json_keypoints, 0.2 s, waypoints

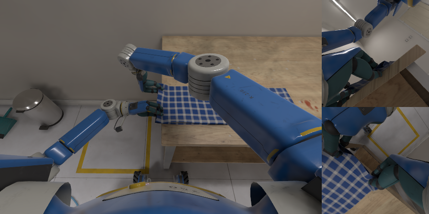R 561 6 893, 0 -87 -50, 0 50 -87, 0, tips 15 33 124, 21 46 124, 4 44 124. L 431 4 893, 0 -87 -50, 0 50 -87, 0, tips 15 -35 125, 21 -49 125, 4 -50 126. Base. Head 0 58. Camera 122 2 1443, 53 0 -85, 0 -100 0
{"right": {"points": [562.0, 110.4, 952.6, 561.4, 1.4, 901.5, 561.5, 11.3, 884.2], "thumb": [15.1, 32.6, 124.0], "index": [21.3, 46.3, 124.3], "middle": [3.6, 43.9, 124.4]}, "left": {"points": [432.0, 108.0, 952.6, 431.5, 9.1, 883.9, 431.5, -0.9, 901.2], "thumb": [15.0, -35.1, 124.8], "index": [21.0, -49.4, 125.4], "middle": [3.7, -49.7, 125.7]}, "base": [0.0, 0.0, 0.000], "head": [-0.001, 1.012]}

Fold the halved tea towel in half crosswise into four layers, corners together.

{"right": {"points": [562.0, 110.4, 962.6, 561.4, 1.4, 911.5, 561.5, 11.3, 894.2], "thumb": [16.0, 43.3, 120.5], "index": [19.9, 38.1, 121.1], "middle": [4.9, 42.7, 123.2]}, "left": {"points": [432.1, 108.0, 962.6, 431.5, 9.3, 893.6, 431.5, -1.1, 911.5], "thumb": [15.9, -48.4, 120.9], "index": [20.0, -40.4, 122.3], "middle": [4.4, -45.2, 123.8]}, "base": [0.0, -0.2, -0.001], "head": [-0.002, 1.011]}
